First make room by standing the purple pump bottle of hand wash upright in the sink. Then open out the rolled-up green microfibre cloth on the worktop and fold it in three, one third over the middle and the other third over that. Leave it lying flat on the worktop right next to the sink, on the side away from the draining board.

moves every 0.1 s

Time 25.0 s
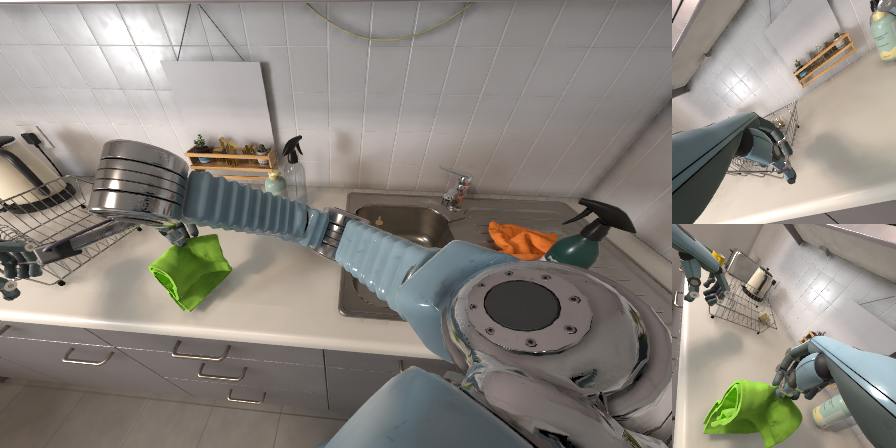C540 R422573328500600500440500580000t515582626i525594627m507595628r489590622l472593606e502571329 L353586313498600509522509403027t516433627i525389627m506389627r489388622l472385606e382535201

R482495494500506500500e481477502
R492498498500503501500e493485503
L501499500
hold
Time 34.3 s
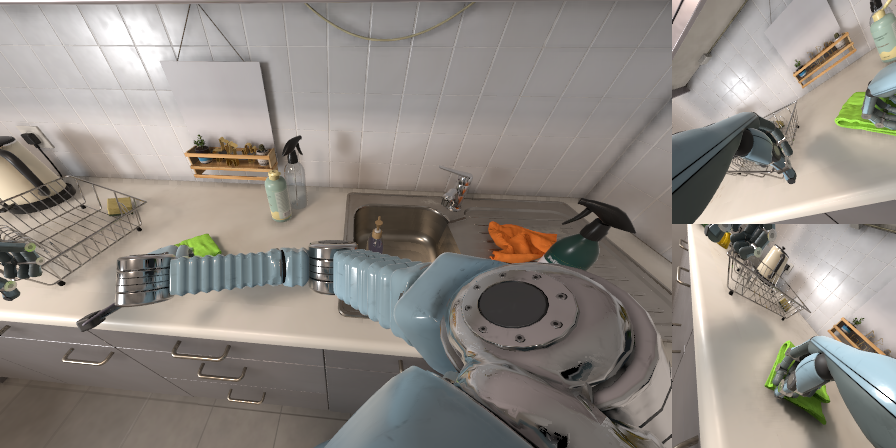C540 R402613331500600500440500580000t516579626i525594627m507595627r489594623l472597607e498582320 L353586313498600509522509403027t516433627i525389627m506389627r489388622l472385606e382535201

Rt500504499i500494500m500495500r500495500l500495499
Rt500497500m500496500
Rt500494501i499498500m500499500
Rt501503498i498495498m499496499
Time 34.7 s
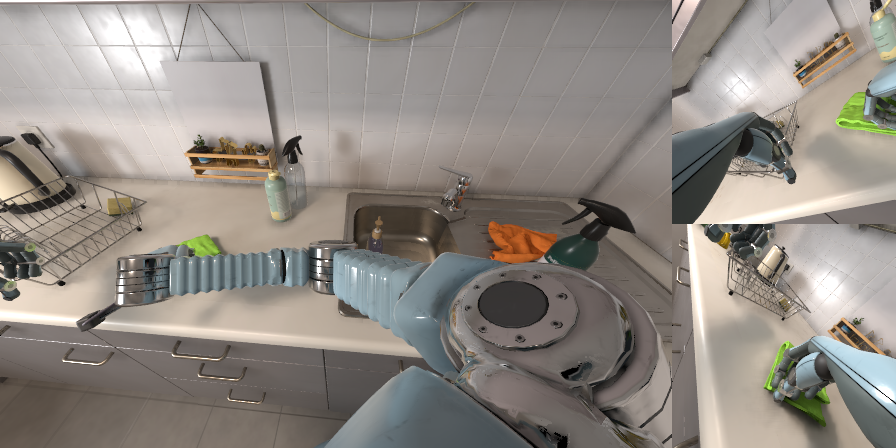C540 R402613331500600500440500580000t516575627i525590628m507591627r489590623l472593606e498582320 L353586313498600509522509403027t516433627i525389627m506389627r489388622l472385606e382535201

Rt501511496i498493498m499495499
Rt501516494i498491497m499494498
hold
Ri497493497
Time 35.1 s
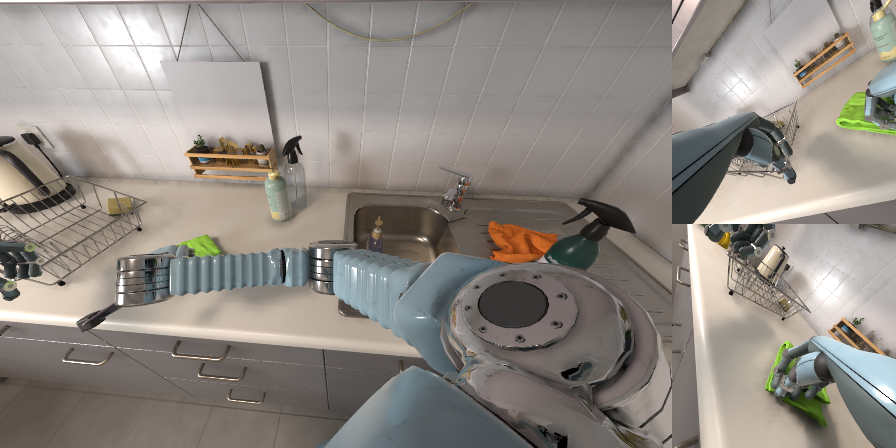C540 R402614331500600500440500580000t516579624i525587627m506589627r489590623l472593606e498582320 L353586313498600509522509403027t516433627i525389627m506389627r489388622l472385606e382535201

hold
hold
hold
R501495502
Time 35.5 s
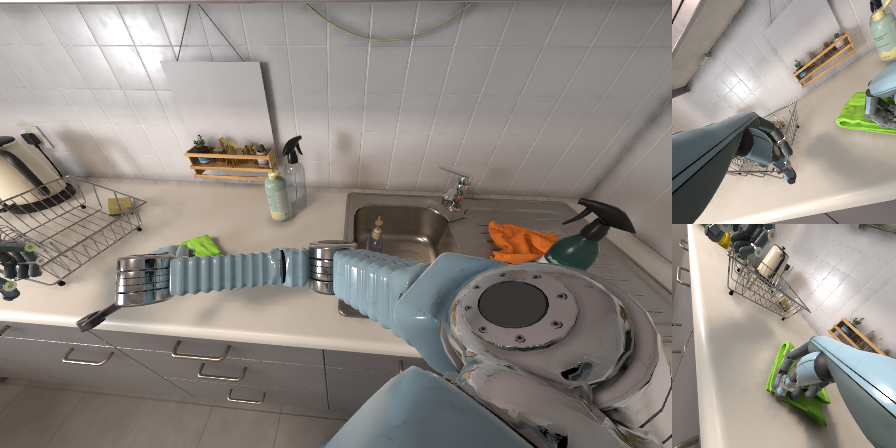C540 R402614331500600500440500580000t516580624i524588627m506589627r489590623l472593606e498582320 L353586313498600509522509403027t516433627i525389627m506389627r489388622l472385606e382535201

R502490503
R502485505e500491507
R502482506
R502483506
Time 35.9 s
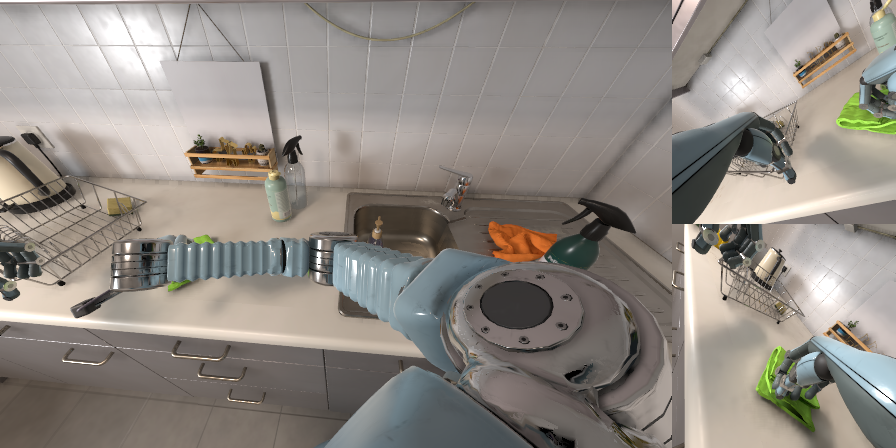C540 R403608333500600500440500580000t516580624i524588627m506589627r489590623l472593606e498579322 L353586313498600509522509403027t516433627i525389627m506389627r489388622l472385606e382535201

R502488504
hold
hold
R500500500
hold
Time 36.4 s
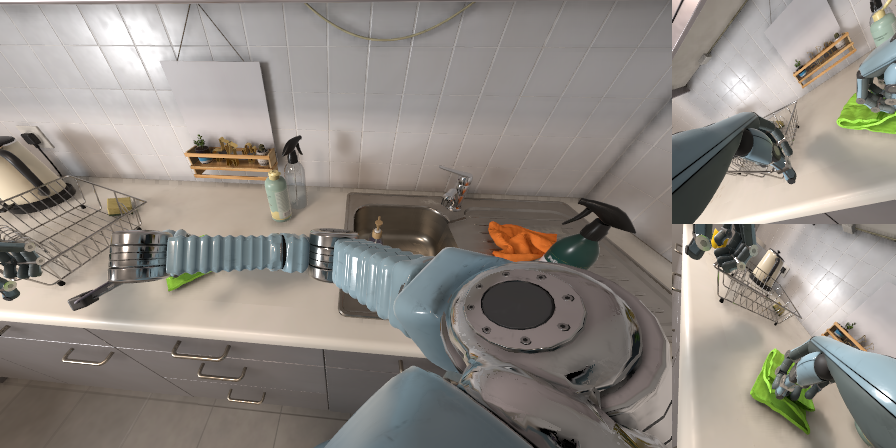C540 R403605334500600500440500580000t516580624i524588627m506589627r489590623l472593606e498578323 L353586312498600509522509403027t516433627i525389627m506389627r489388622l472385606e382535201

R500499501500499500500 L502500500t500498502i500505500m500505500r500505500l500505500
R502497504500497500500 L508502502t500495500
R503495509500495500500 L515504504499500500500t500495501i500502500m500501500
R505492515500492500500 L526507507498500500500t500498498i500501500m500501500
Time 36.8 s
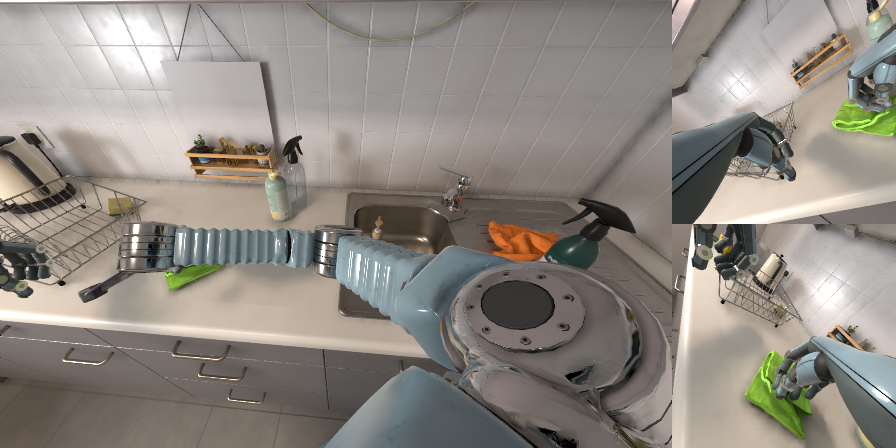C540 R404603337500600500436500577000t516580624i524588627m506589627r489590623l472593606e500577325 L357587314498600508522508403018t516427628i525393627m506392627r489392622l472390606e382535201

R507489520500488500500 L536511510498500500500t500498500i500502500
R508487524500486500500 L542513511498500499500t500502499i500501500m500502500
R508487526500485500500 L544513512497500499500t500502499
R508488524500486501500 L544514512497500499500
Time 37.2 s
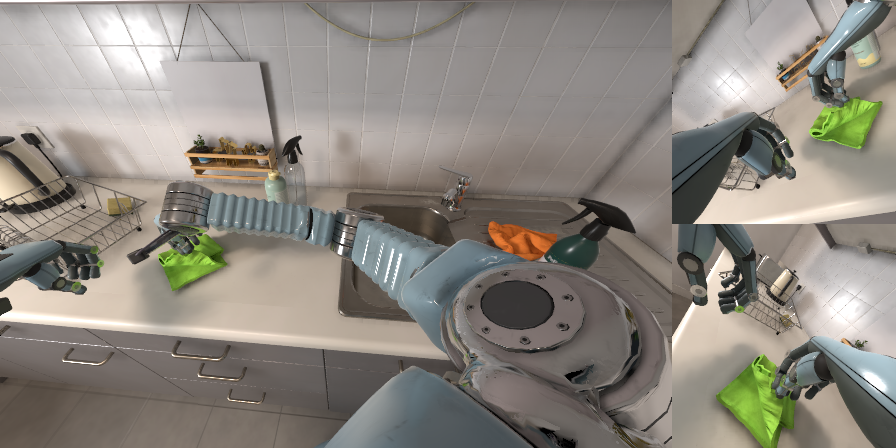C540 R407598346501600500422501563000t516580624i524588627m506589627r489590623l472593606e509573332 L373592318499600505522505403017t517428627i525394627m506393627r489393622l472390606e382536205

R507489521500488501500 L544514511497500499500
R505491516500491500500 L544514512
R503493510500494500500 L542515513498498499500e503514524
R502497505 L537518514498494499500
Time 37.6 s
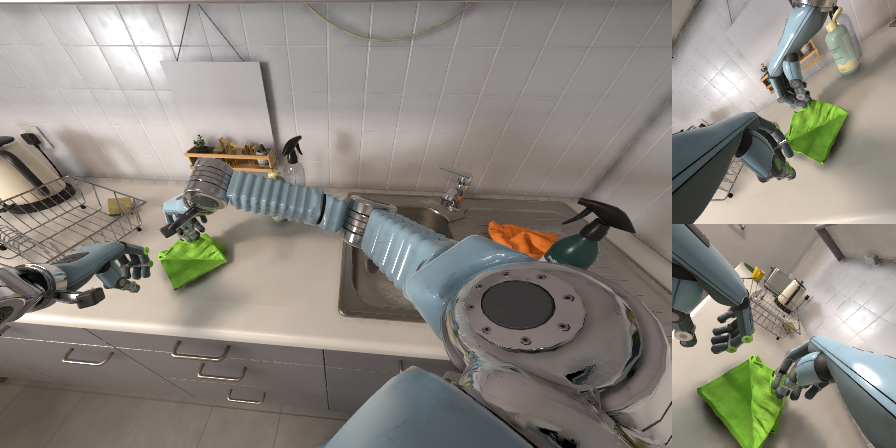C540 R409594354500600500414500551000t516581624i524588627m506589627r489590622l472593606e515569335 L394600324500600500525500403018t517429626i525394627m506394627r489393622l472390606e382543213

L532519515499492500500
L522515512500492500500
L513510508500494500500
L507505504
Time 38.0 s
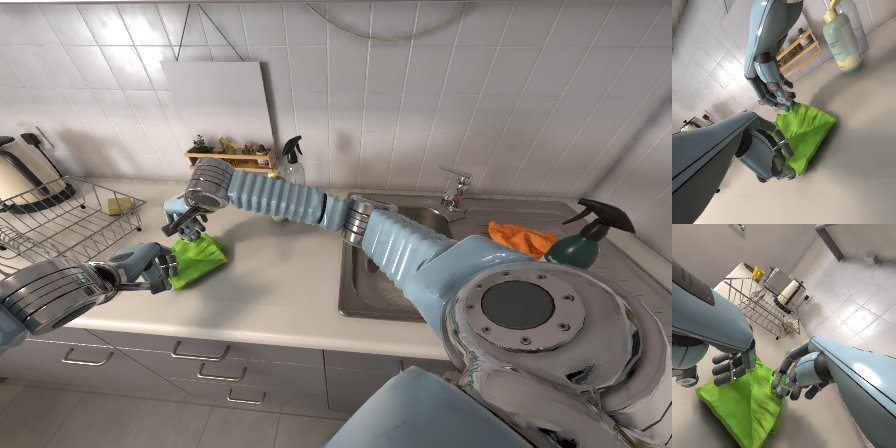C540 R409594354500600500414500551000t516581624i524588627m506589627r489590623l472593606e515569335 L403606329500600500535500406018t517429626i525394627m506394627r489393622l472390606e385551223

hold
hold
hold
L503503502500497500500
L506507504500494500500
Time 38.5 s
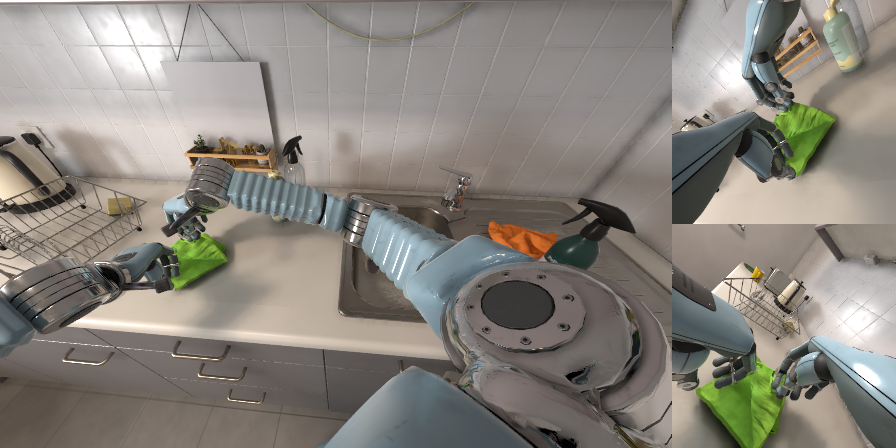C540 R409594354500600500414500551000t516581624i524588627m506589627r489590623l472593606e515569336 L404606330500600500537500407018t517429626i525394627m506394627r489393622l472390606e386552225

L508511504500493500500
L507514503500494500500
L504515502
L501515501500499500500
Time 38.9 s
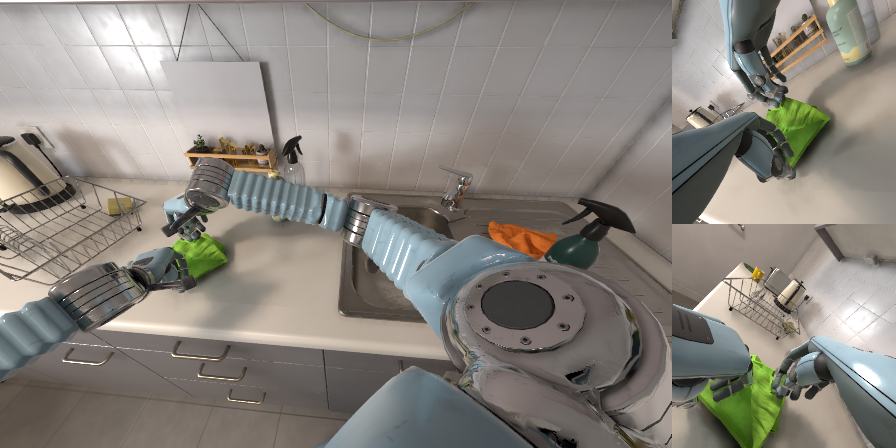C540 R409595354500600500414500551000t516581624i524588627m506589627r489590623l472593606e515569335 L406612331500600500544500410018t517429626i525394627m506394627r489393622l472390606e388558229

L501509500
hold
L500501499
Lt500495500i500505500m500505500r500505500l500505500
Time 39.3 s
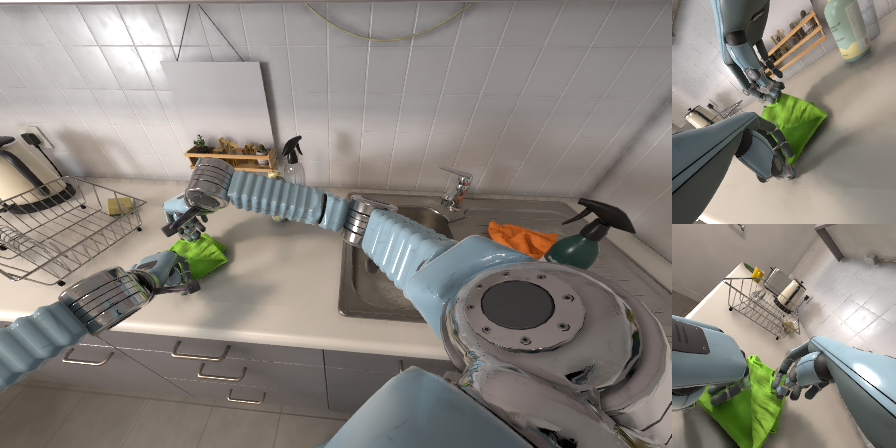C540 R409595354500600500414500551000t516581624i524588627m506589627r489590623l472593606e515569335 L406614331500600500545500411018t517429626i525394627m506394627r489393622l472390606e389559229

Lt500494500
L500501499500500500500t500494500i500505500m500505500r500505500l500505500
Lt500495500i500505500m500505500r500505500l500505500
Lt500501500i500505500m500505500r500505500l500505500
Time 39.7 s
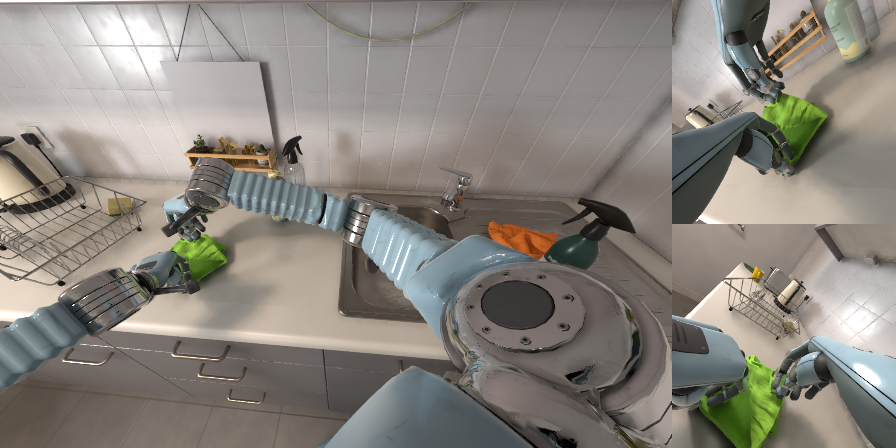C540 R409595354500600500414500551000t516581624i524588627m506589627r489590623l472593606e515569335 L406614331500600500545500411006t517423627i525400627m506400627r489399623l472396606e389559229

Li500505500m500505500r500505500l500505500
Lt500495498i500505500m500505500r500505500l500505500
Lt499501500i500505500m500505500r500505500l500505500
Lt500496499i500505500m500505500r500505500l500506500
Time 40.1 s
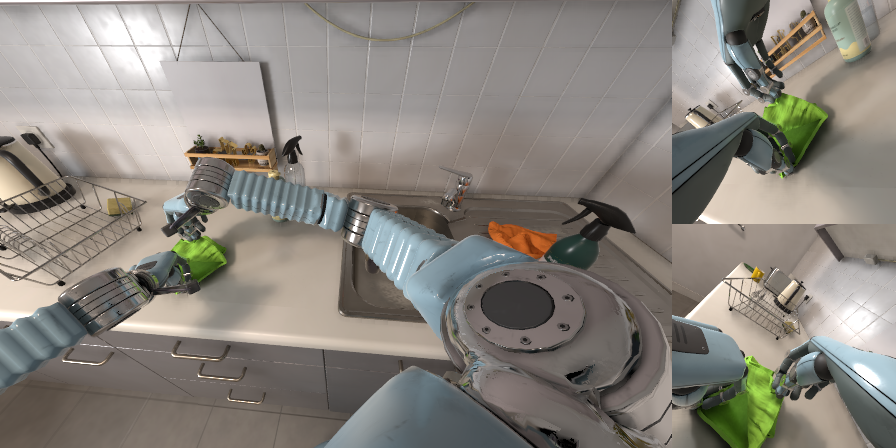C540 R409595354500600500414500551000t516581624i524588627m506589627r489590623l472593606e515569335 L406614331500600500545500411000t516422626i525407627m506406627r489406622l472404606e389559229

Lt500498500i500505500m500504500r500505500
Lt500502500m500504500
Lt500505501i499502500m500501500
Lt501494497i498506498m500505499
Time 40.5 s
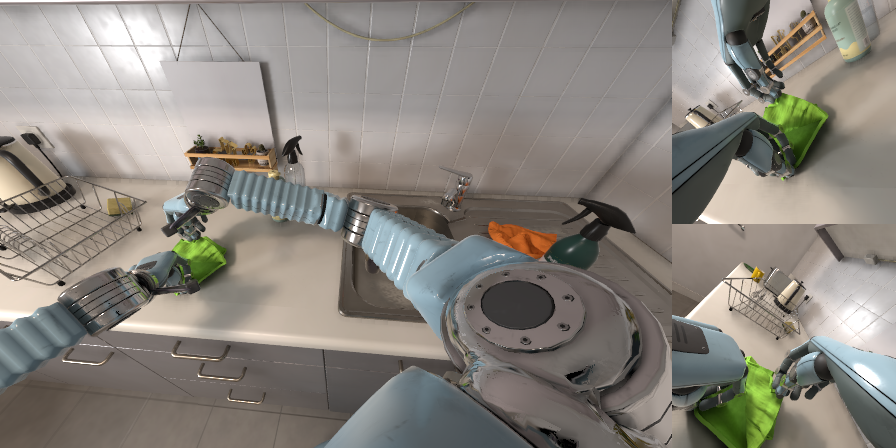C540 R409595354500600500414500551000t516581624i524588627m506589627r489590623l472593606e515569335 L406614331500600500545500411000t516424627i525410627m506409627r489410622l472407606e389559229

Lt501487495i498508497m500506498
Lt501485494i498509497
Lt501487495
Li497507497
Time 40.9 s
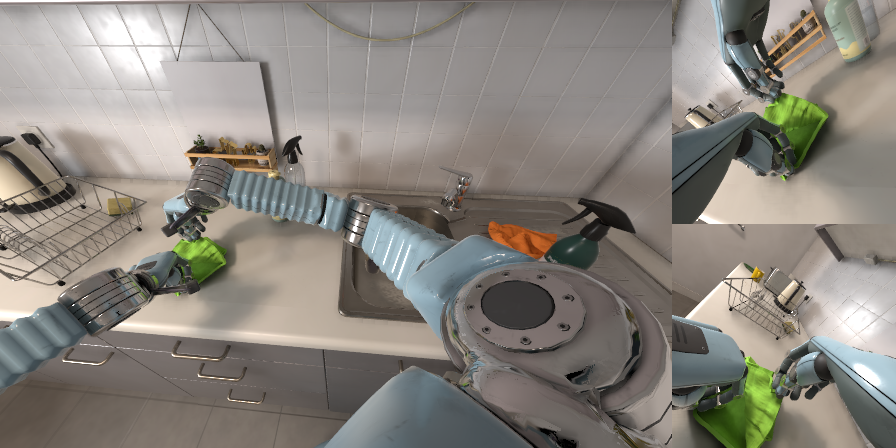C540 R409594354500600500414500551000t516581624i524588627m506589627r489590623l472593606e515569335 L406614331500600500545500411000t516422626i526412627m507410627r489410622l472407606e389559229

hold
hold
R508499502500502500500
R516499503500504500500
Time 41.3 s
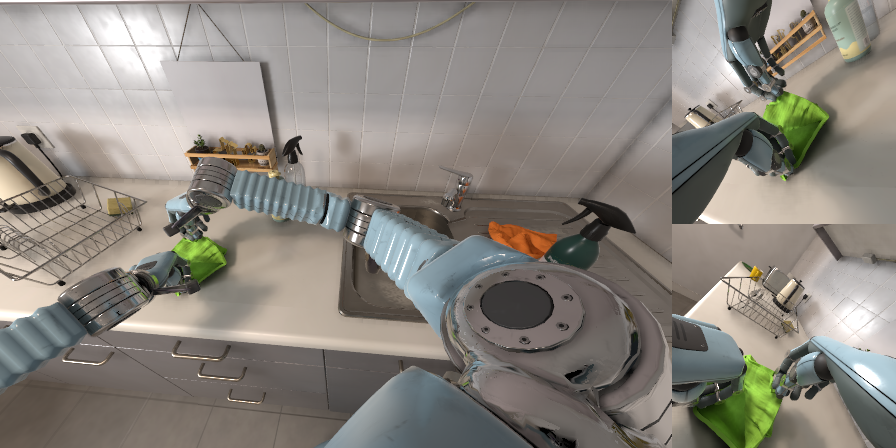C540 R411594355500600500415500553000t516581624i524588627m506589627r489590623l472593606e516569336 L406614331500600500545500411000t516422626i524411627m507410627r489410622l472407606e389559229

R525500505500506500500e520501504
R529500506500508500500e524501504 Li498508497e499497501
R531502506500509500500
R531504506500508500500
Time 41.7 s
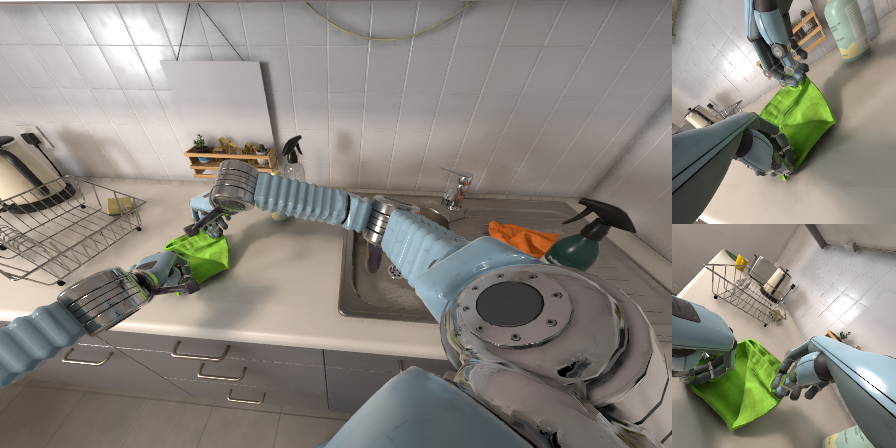C540 R424595357500600500422499563000t516581624i524588627m506590627r489590623l472593606e526570337 L406614331500600500545500411000t516422626i525411627m507410627r489410622l472407606e389558229

R530508505500507500500
R527510504499506500500
R525513503499506499500
R524515503500506499500
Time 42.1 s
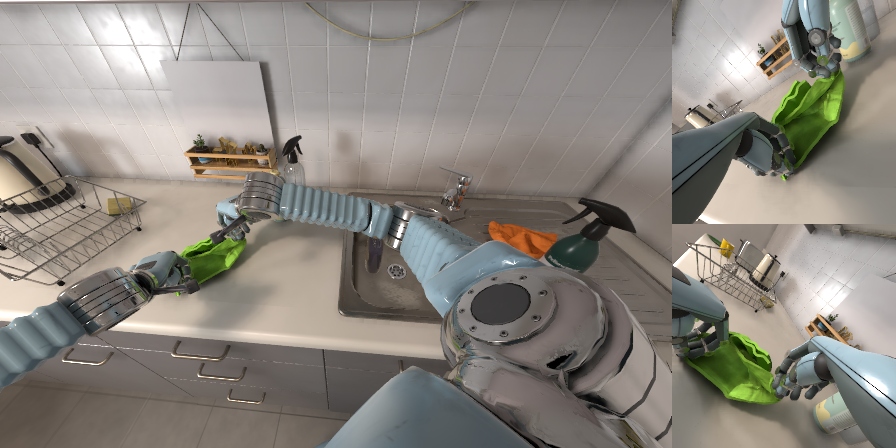C540 R436600359499600500428500570000t516581624i524588627m506590627r489590623l472593606e536573336 L406614331500600500545500411000t516422626i525411627m507410627r489410622l472407606e389558229

R522516502500505499500
R522517502500504500500
R521517501500504500500
R521517501500505499500
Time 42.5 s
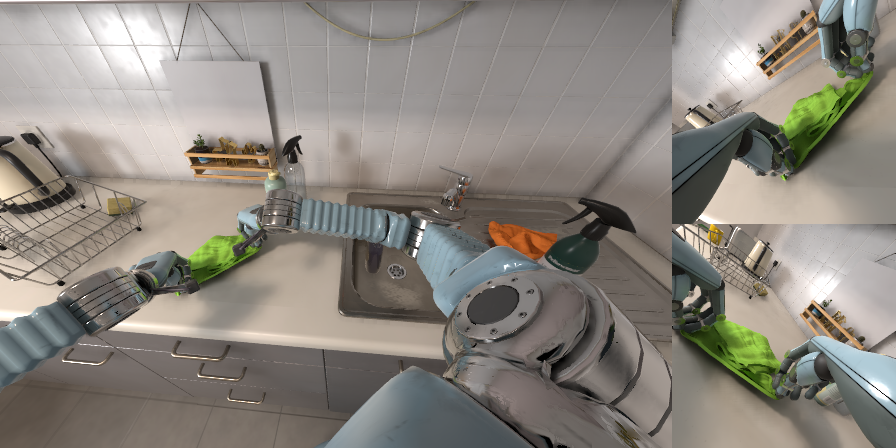C540 R446607360499600500433499575000t516581624i524588627m506590628r489590623l472593606e545576333 L406614331500600500545500411000t516422626i525411627m507410627r489410622l472407606e389558229

R518515501500504499500
R514511502500503499500
R507506501
R502502500
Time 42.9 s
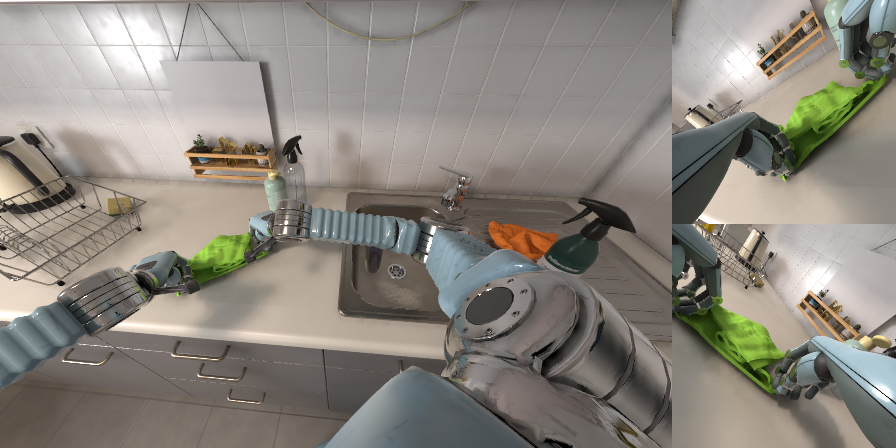C540 R450611360500600500436500577000t516582623i524589627m506588627r489590623l472593606e550578331 L406614331500600500545500411000t516422626i525411627m507410627r489410622l472407606e389558229

hold
hold
R499494500500501500500
R498489500500502500500
R498488499500502500500
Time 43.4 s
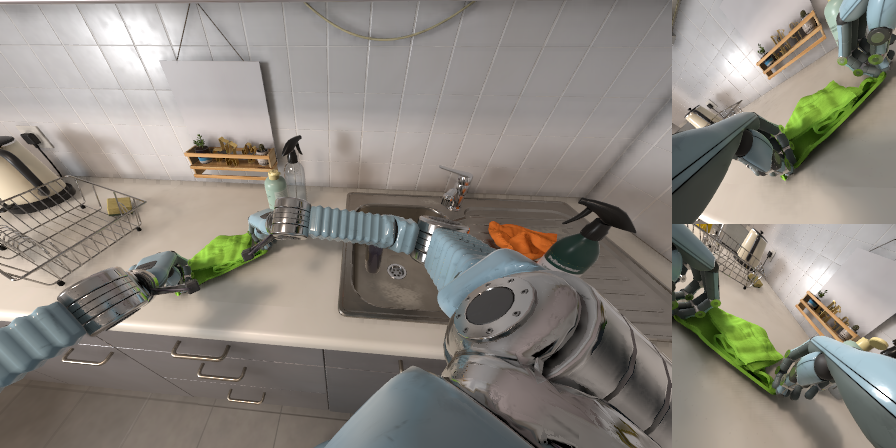C540 R450609360500600500437500578000t516582623i524589627m506588627r489590623l472593606e549577331 L406614331500600500545500411000t516422626i525411627m507410627r489410622l472407606e389558229

R498489499500502501500t502508498r500501500
R499493500t501502501i500499498m501503500r500505500l499505501
Rt501493503i501510500m501511501r500511500l499512502
R500500500t500486502i501514500m501516500r500516500l500517501
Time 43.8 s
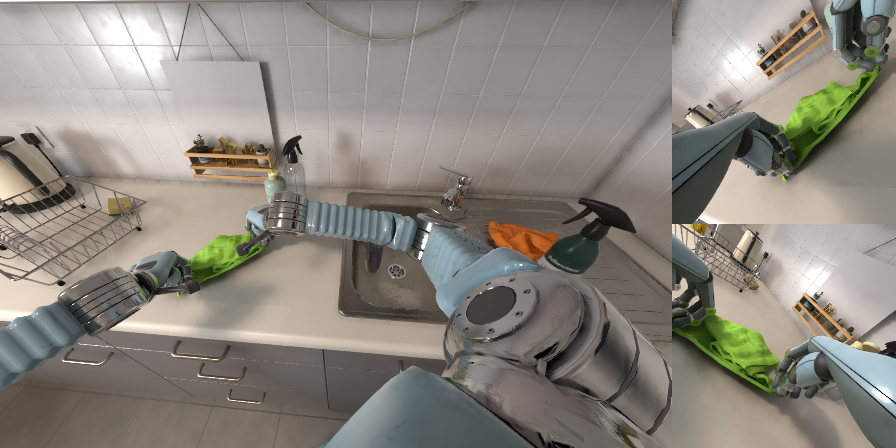C540 R450606360499600500439500579000t516582625i524592627m506592627r489595623l472598607e548577332 L406614331500600500545500411000t516422626i525411627m507410627r489410622l472407606e389558229

Rt500487502i501517500m500513500r500512500l500513500
Rt500491500i500513500m500513500r500511500l501510499
Rt500497500
Rm500505500
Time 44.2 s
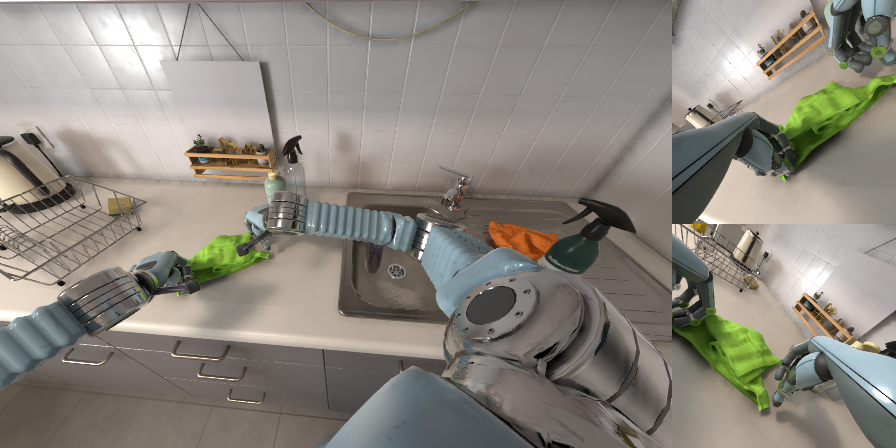C540 R450606360499600500439500579023t516569628i525609627m507609627r489610623l472613607e548577332 L406614331500600500545500411000t516422626i525411627m507410627r489410622l472407606e389558229

hold
hold
hold
hold
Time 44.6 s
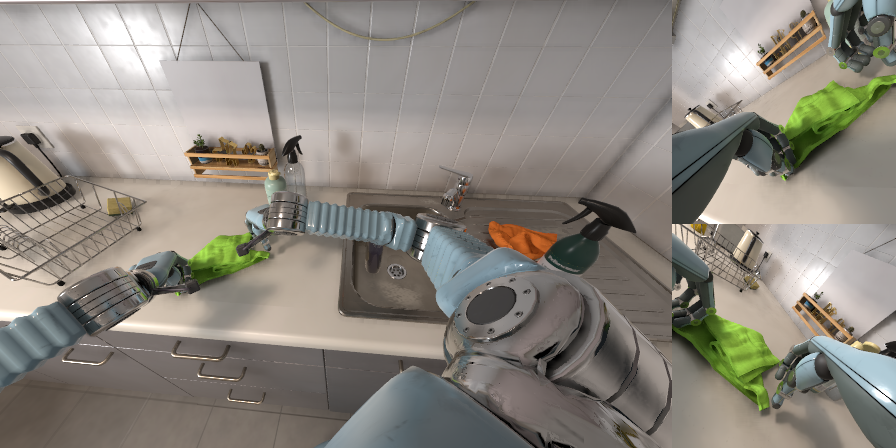C540 R450606360499600500439500579027t516567627i525610627m507610627r489611623l472614607e548577332 L406614331500600500545500411000t516422626i525411627m507410627r489410622l472407606e389558229

R499500493500501499500t500496500i500506500m500505500r500505500l500505500e497499501
R499501487500502499500t500493501i500507500m500507500r500507500l500507500e495501500
R498503487
R498507489500501500500
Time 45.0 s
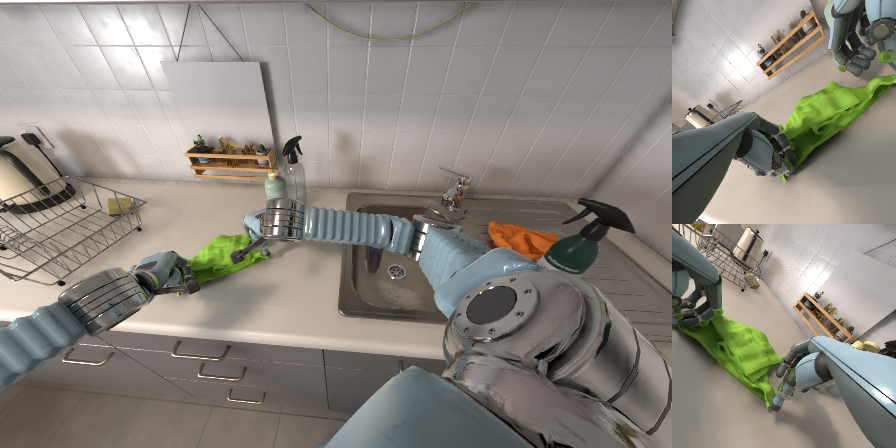C540 R449607356500600500440500580038t516562627i525616627m507616627r489617623l472620607e547578332 L406614331500600500545500411000t516422626i525411627m507410627r489410622l472407606e389558229

R499510493
R500512497
R501512500
R501511500
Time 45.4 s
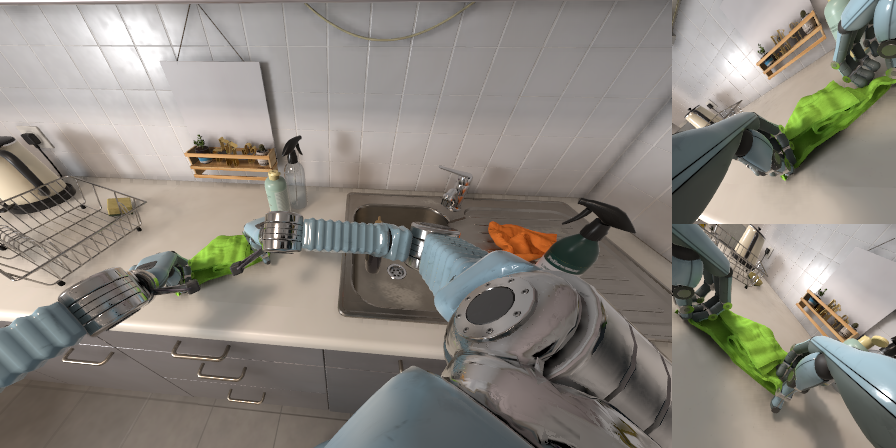C540 R449612354500600500441500581040t516561627i525617627m507617627r489618623l472620607e547581330 L406614331500600500545500411000t516422626i525412627m507410627r489410622l472407606e389558229

R500506500
hold
R500500500
Rt500504499i500495500m500495500r500495500l500496500
hold
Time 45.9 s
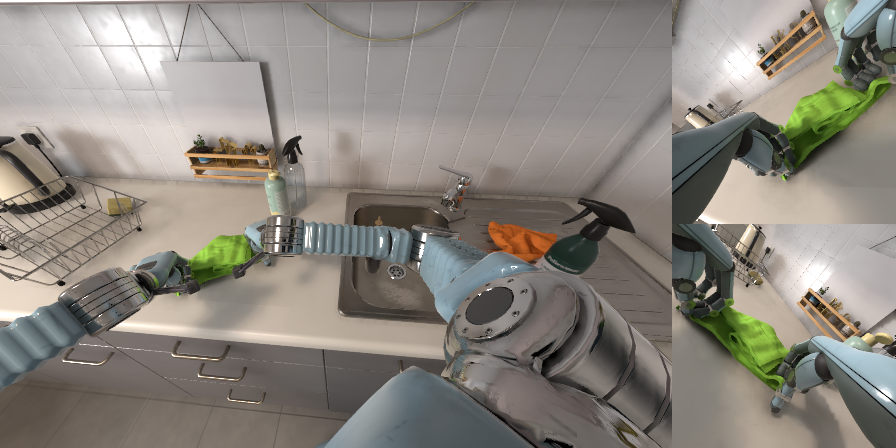C540 R449613354500600500441500581038t516561627i525616627m507616627r489617623l472620607e547581329 L406614331500600500545500411000t516422626i525411627m507410627r489410622l472407606e389558229

Rt500504499i500495500m500495500r500495500l500496500
Rt500505500i500495500m500495500r500495500l500496500
Rt500505502i500495500m500495500r500495500l500496500
Rt500505500i500495500m500495500r500495500l500495500
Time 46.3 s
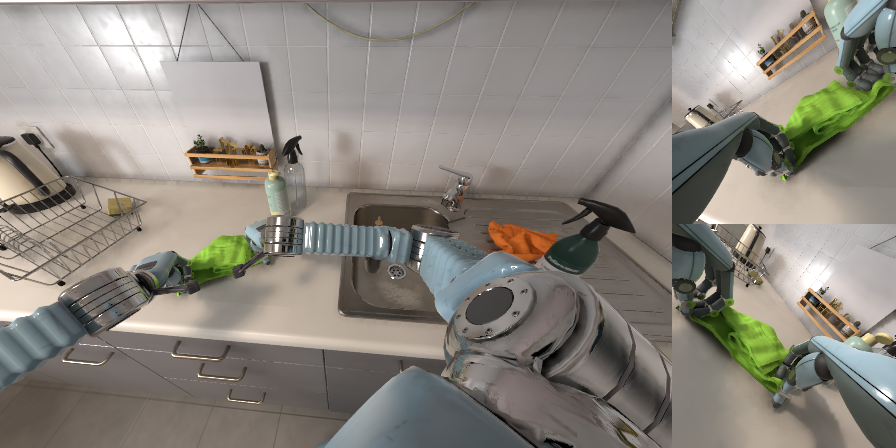C540 R449613354500600500441500581027t516567627i525610627m507610627r489611623l472615607e547581329 L406614331500600500545500411000t516422626i525411627m507410627r489410622l472407606e389558229

Rt500506499i500495500m500495500r500495500l500495500
Ri500495500m500495500r500495500l500495500
Ri500495500m500495500r500495500l500495500
Ri500495500m500495500r500495500l500495500
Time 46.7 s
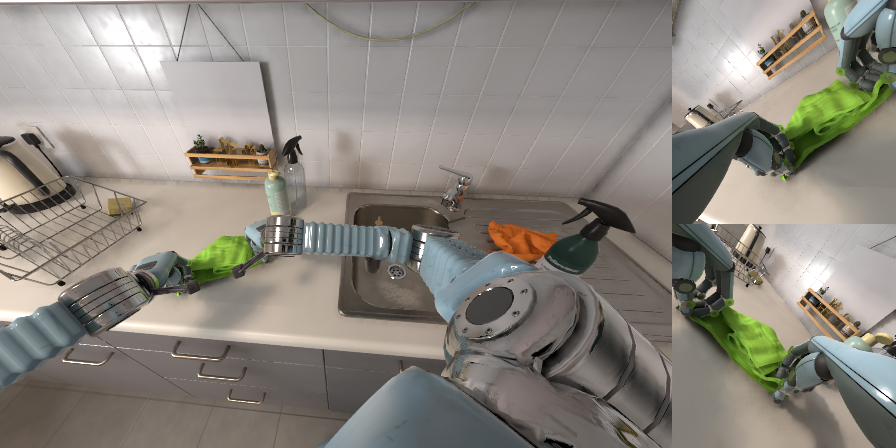C540 R449613354500600500441500581012t516575627i525604627m507603627r489604623l472608607e547581329 L406614331500600500545500411000t516422626i525411627m507410627r489410622l472407606e389558229

Ri500495500m500495500r500495500l500495500
Rt500505499i500495500m500495500r500495500l500495500
Rt500505500i500495500m500495500r500495500l500495500
Ri500495500m500495500r500495500l500495500
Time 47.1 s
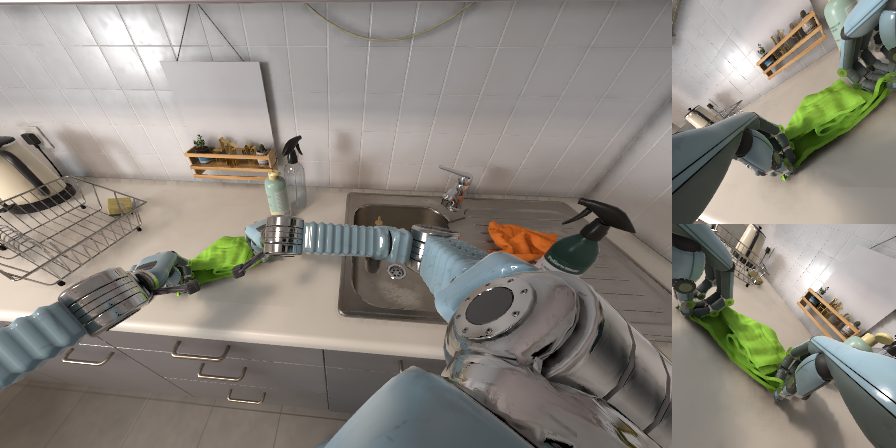C540 R449613354500600500441500581003t516578627i525598627m507598628r489598623l472602607e547581329 L406614331500600500545500411000t516422626i525411627m507410627r489410622l472407606e389558229

Rt500498500i500495500m500494500r500495500l500495500
Rt500505498i500494500m500494499r500495500l500494500
Rt500503499i500494500m500494499r500495500l500494500
Rt501508498i499498499m500498499
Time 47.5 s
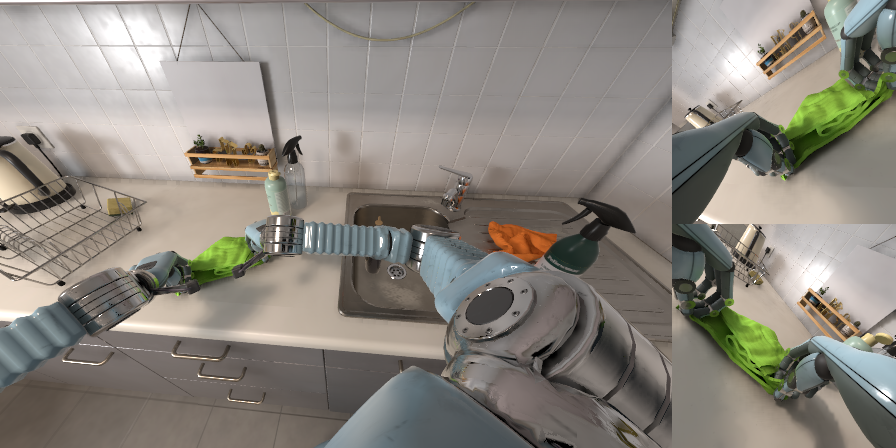C540 R449613354500600500441500581000t516577627i526592628m507594628r489591623l472595607e547581329 L406614331500600500545500411000t516422626i525411627m507410627r489410622l472407606e389558229

Rt501513496i498496498m499497498
Rt502519493i497492496m499494497
hold
hold
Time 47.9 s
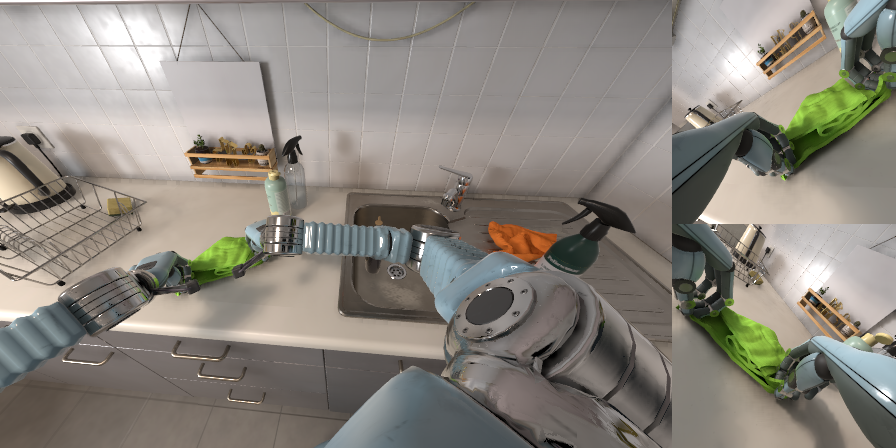C540 R449613354500600500441500581000t515579626i525593627m507595628r489590623l472593607e547581329 L406614331500600500545500411000t516422626i525411627m507410627r489410622l472407606e389558229

R497492501500499500500 L498492500
R494483502500497500500 L496483500500501500500
R491472504500495500500 L493471500501502500500
R489465504500494499500 L492464499500503500500
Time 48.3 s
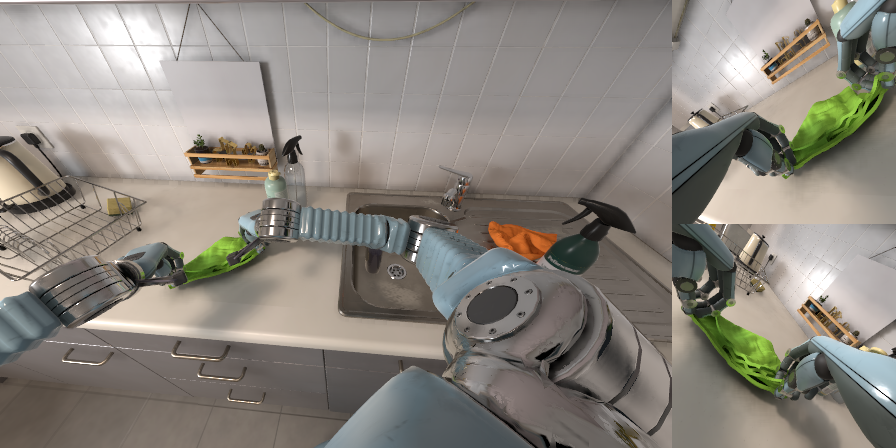C540 R446604355500600500436500577000t515580626i525593627m507595628r489590623l472593607e545578332 L404605331500600500543500410000t516422626i525411627m507410627r489410622l472407606e387554228

R487461505500494500500 L490460499500503500500
R487462506500494500500e488477513 L490459500500502500500e494472495
R487461507500494500500 L490460502500502500500e496472497
R486461508500495500500 L488460504500502500500
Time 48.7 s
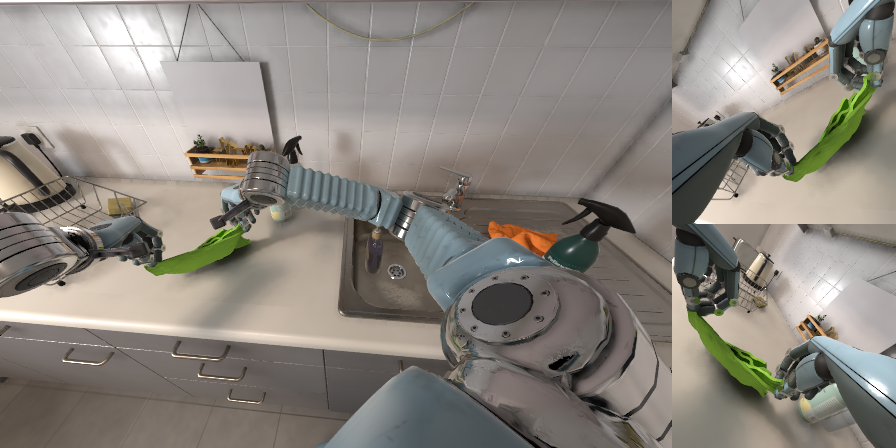C540 R440587358501600500430501571000t515580626i525593627m507595628r489590623l472593607e539568337 L399588331500600500539500408000t516422626i525411627m507410627r489410622l472407606e385543226

R484460509500497500500 L485458506
R482458511500498501500 L484457509500501500500
R481457514 L482456512
R481457516 L481457515
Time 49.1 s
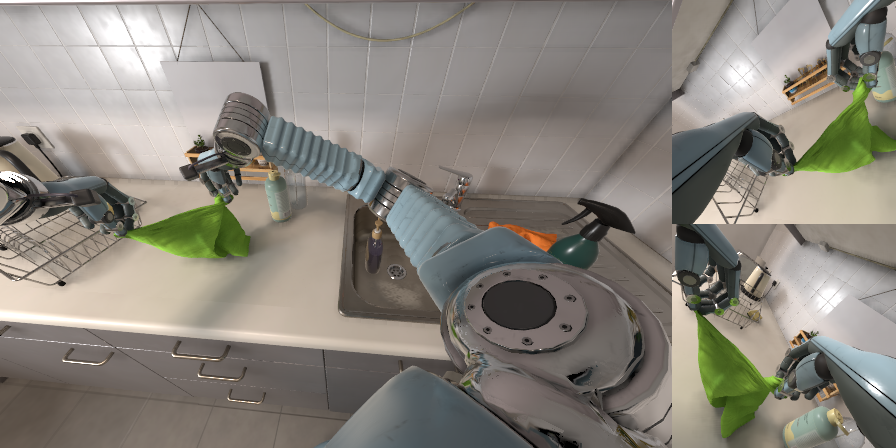C540 R432569364500600500428501569000t515580626i525593627m507595628r489590623l472593607e529558341 L392569336500600500538500408000t516421626i525411627m507410627r489410622l472407606e385533227

R479459518501499501500 L479459518502500501500
R478462521503499503500 L478462521504500502500e506484513
R477468526506500506500 L477468526507500504500e507488516
R477474531508501508500 L476474530510500505500
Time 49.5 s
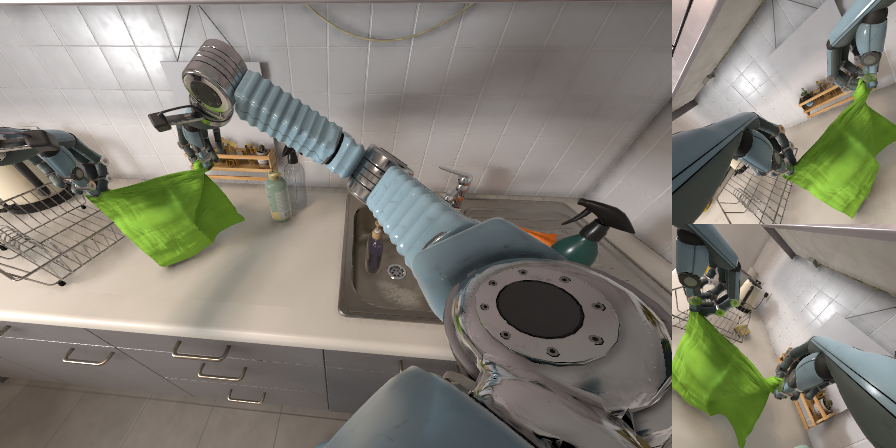C540 R423555373496600503427495568000t515580626i525593627m507595628r489590623l472593607e518548342 L383555345498600505538506408000t516421626i525411627m507410627r489410622l472407606e388526234

R478481533509501509500 L477480532512500505500
R479487531510500510500 L478486530512499505500
R484490524508500508500 L483491523510499504500
R491494516505500506500 L490494515507500503500
